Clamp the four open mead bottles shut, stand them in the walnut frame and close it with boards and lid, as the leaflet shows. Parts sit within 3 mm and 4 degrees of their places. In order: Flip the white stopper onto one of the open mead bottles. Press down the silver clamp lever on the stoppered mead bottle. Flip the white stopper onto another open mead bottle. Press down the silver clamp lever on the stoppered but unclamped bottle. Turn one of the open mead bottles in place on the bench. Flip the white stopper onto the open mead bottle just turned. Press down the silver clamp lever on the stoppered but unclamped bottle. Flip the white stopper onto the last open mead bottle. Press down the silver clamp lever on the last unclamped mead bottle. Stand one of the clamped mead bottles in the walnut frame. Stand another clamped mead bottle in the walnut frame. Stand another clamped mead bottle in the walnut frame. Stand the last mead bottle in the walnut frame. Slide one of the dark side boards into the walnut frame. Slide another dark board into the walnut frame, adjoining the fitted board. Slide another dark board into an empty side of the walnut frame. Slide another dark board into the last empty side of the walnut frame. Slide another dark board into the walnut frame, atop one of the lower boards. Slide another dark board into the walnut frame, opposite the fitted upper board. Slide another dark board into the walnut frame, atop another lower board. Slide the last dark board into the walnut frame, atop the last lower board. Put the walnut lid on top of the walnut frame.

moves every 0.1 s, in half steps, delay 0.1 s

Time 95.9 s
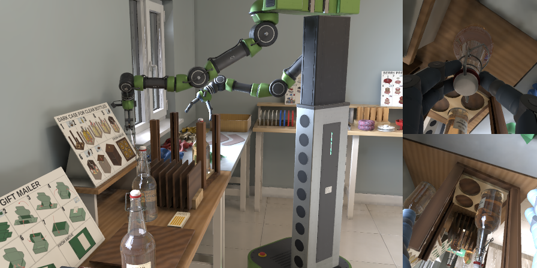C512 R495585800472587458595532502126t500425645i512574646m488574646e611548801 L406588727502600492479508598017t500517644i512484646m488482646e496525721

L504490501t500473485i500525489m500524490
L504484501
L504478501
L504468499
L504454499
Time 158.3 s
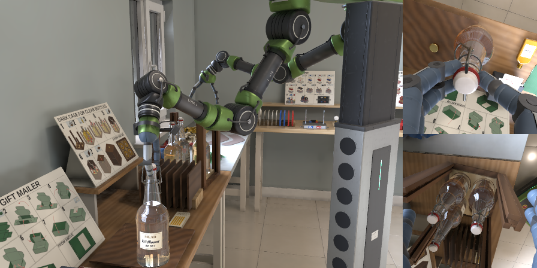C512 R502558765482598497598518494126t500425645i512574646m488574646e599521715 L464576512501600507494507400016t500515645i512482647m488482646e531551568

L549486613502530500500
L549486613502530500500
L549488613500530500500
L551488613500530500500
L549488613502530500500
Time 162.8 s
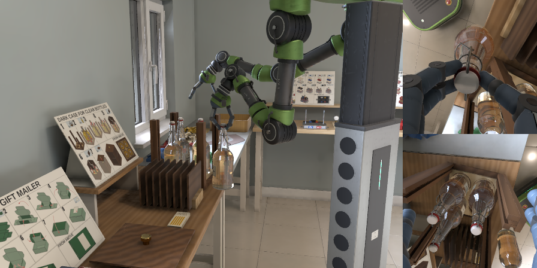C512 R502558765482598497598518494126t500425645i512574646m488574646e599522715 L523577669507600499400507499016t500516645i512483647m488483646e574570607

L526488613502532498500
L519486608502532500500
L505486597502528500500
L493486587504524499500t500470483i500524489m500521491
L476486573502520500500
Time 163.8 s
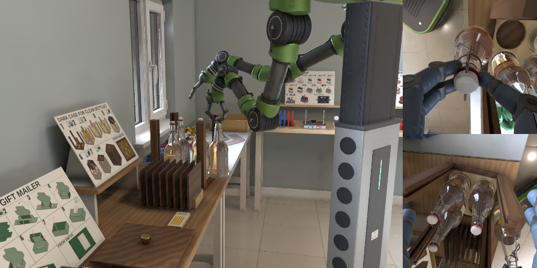C512 R502558765482598497598518494126t500425645i512574646m488574646e599522715 L514577707508600497406509533016t500516645i512483647m488483646e561562634

L424486516
L425486513
L428486509
L434486508
L442488506
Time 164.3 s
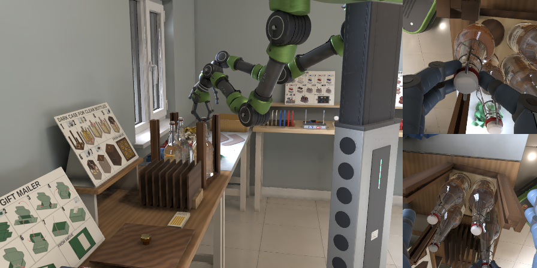C512 R502558765482598497598518494126t500425645i512574646m488574646e599522715 L497577710508600497406508534016t500516645i512483647m488483646e552558640

L452490504
L462490503
L472492501
L482490499
L492492499
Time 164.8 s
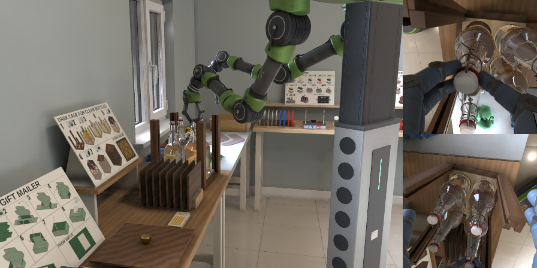C512 R502558765482598497598518494126t500425645i512574646m488574646e599522715 L488578711508600497406508534016t500516645i512483647m488483646e548555642

L498492498
hold
L504492499
L504490499
hold
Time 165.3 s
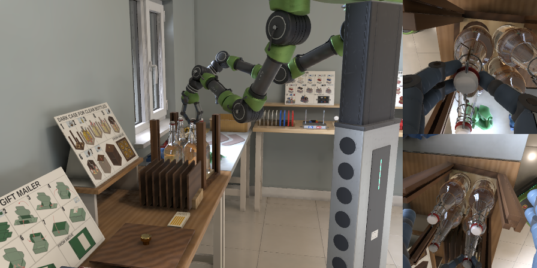C512 R502558765482598497598518494126t500425645i512574646m488574646e599522715 L487579711508600498406508534016t500516645i512483647m488483646e548555641

hold
hold
hold
L504486497
L506484497
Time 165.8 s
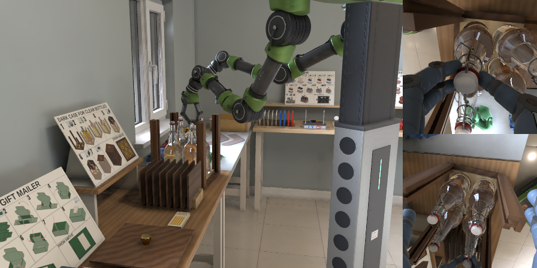C512 R502558765482598497598518494126t500425645i512574646m488574646e599522715 L487579711508600498406508534016t500516645i512483647m488483646e548555641

hold
hold
L504488497
hold
hold
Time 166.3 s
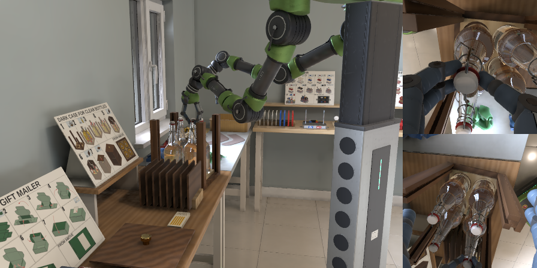C512 R502558765482598497598518494126t500425645i512574646m488574646e599522715 L487579710508600498406508534016t500516645i512483647m488483646e548555641

hold
L506488497t500471484m500522490
L505488495500502500500
hold
L505488495500502500500
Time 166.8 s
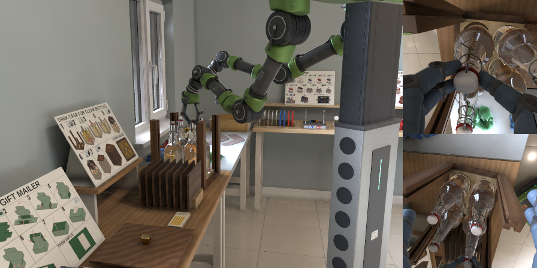C512 R502558765482598497598518494126t500425645i512574646m488574646e599522715 L487579710508600497406508534016t500516645i512483647m488483646e548555641

L505490495500502500500
hold
L506490497
hold
hold
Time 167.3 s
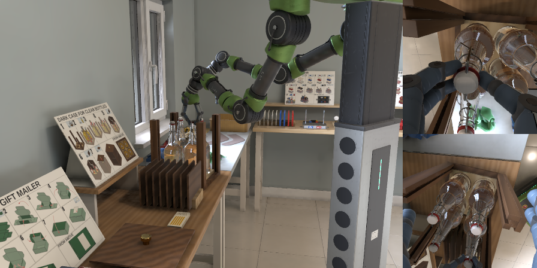C512 R502558765482598497598518494126t500425645i512574646m488574646e599522715 L488579709508600497407508535016t500516645i512483647m488483646e548556640

hold
L504490497
L504492497
L504496497
L504498499
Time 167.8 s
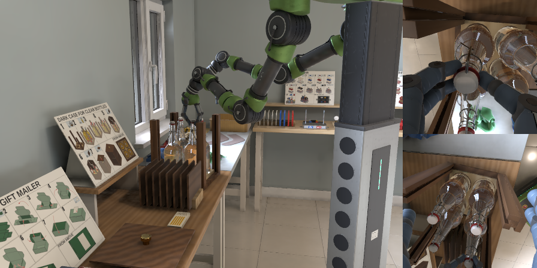C512 R502558765482598497598518494126t500425645i512574646m488574646e599522715 L488580709508600497407508535016t500516645i512483647m488483646e548556640

L504498499
L504498497
L506496497500502502500
L506496497
L506496499
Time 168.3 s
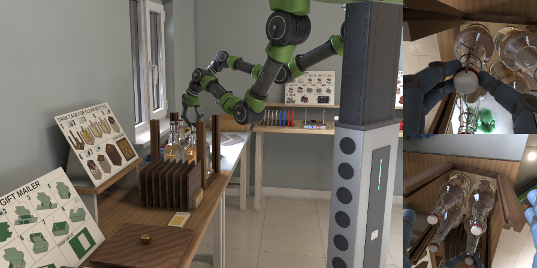C512 R502558765482598497598518494126t500425645i512574646m488574646e599522715 L488582709507600497407508536016t500516645i512483647m488483646e549557639

L504496499
L504496499
L504496497
L504496497
hold
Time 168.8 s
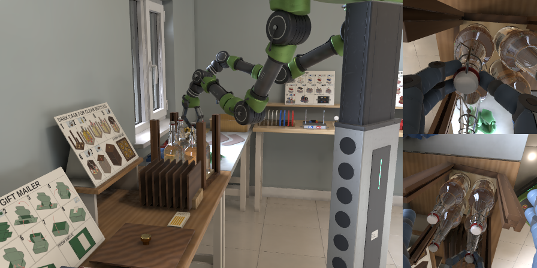C512 R502558765482598497598518494126t500425645i512574646m488574646e599522715 L488583709507600497407508536016t500516645i512483647m488483646e549557639

hold
L504506497t500485493i500513495m500512495
Lt500499500i500501500m500501500
L506504497t500501500i500498500m500498500
L506504497t500502500i500497500m500497500
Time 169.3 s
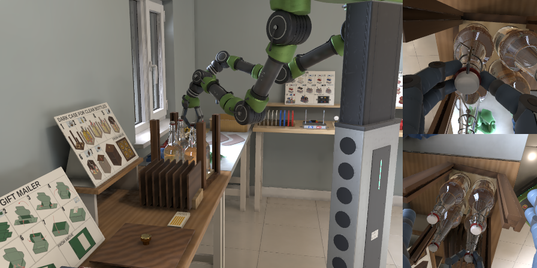C512 R502558765482598497598518494126t500425645i512574646m488574646e599522715 L488583709507600497407507536019t500518645i512482647m488482646e549557639

Lt500502499i500496500m500496500
L504504497500500498500t500507500i500492500m500492500
Lt500514500i500488500m500487501
Lt500515500m500490501
Lt500509500m500494500
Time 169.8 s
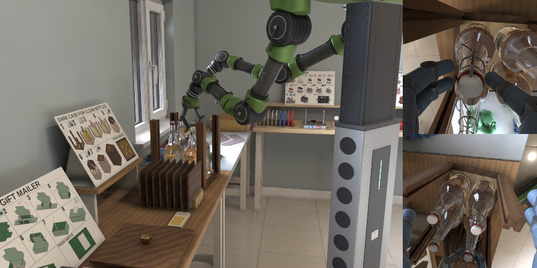C512 R502558765482598497598518494126t500425645i512574646m488574646e599522715 L488584709508600497407508536045t500532645i512471647m488470647e549557639

Lt500502500
L504492499t500498500
L504480499
L502468500
L502462498
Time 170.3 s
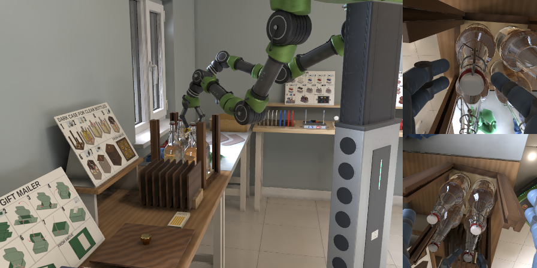C512 R502558765482598497598518494126t500425645i512574646m488574646e599522715 L488582709508600497407508536048t500533645i512468647m488468646e549556640

L502462498
L504464497
L504470499
hold
L502492500
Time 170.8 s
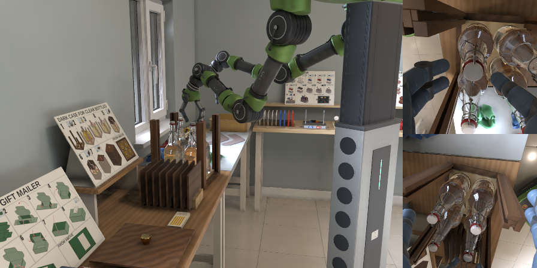C512 R502558765482598497598518494126t500425645i512574646m488574646e599522715 L488575709508600497407508536048t500533645i512468647m488468646e547555641

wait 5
L502500500
hold
hold
hold
hold
R504488497e498484502 L502488498e498488502
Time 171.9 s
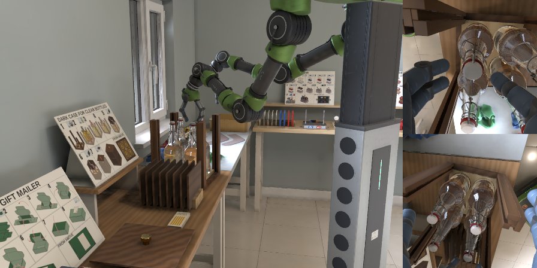C512 R502558765482598497598518494126t500425645i512574646m488574646e599522715 L488575709508600497407508536048t500533645i512468647m488468646e547555641

R504472497e498468502 L502474498e498472502
R504454499e496450503 L502454498e497456505
R504440499e497442505 L504440499e497446507
R504436499e497440505 L504436499e495444507
R504440497e497440505 L504442499e497446505
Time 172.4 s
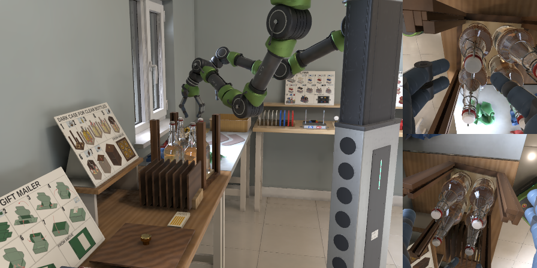C512 R502552765482598497598518494126t500425645i512574646m488574646e599516715 L488569709508600497407508536048t500533645i512468647m488468646e547549642

R504448497e496442503 L502446500e497446505
R504450497e498442502 L502450500e498448502
R504458497e498444502 L502458500e500448500
R504472497e498458502 L502474498e500462500
hold
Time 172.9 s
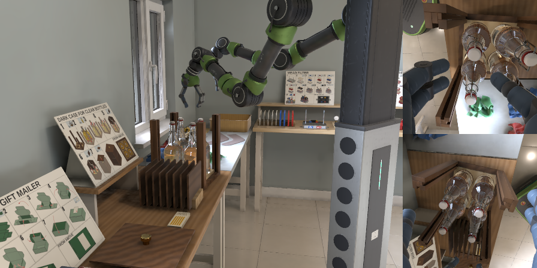C512 R502539765482598497598518494126t500425645i512574646m488574646e599503715 L488556709508600497407508536048t500533645i512468647m488468646e547536642

hold
hold
L503504481t500498500i500503500m500502500
R504498499 L503512459500498502500t500489500i500511500m500511500
L503526424500496502500t500488500i500512500m500512500
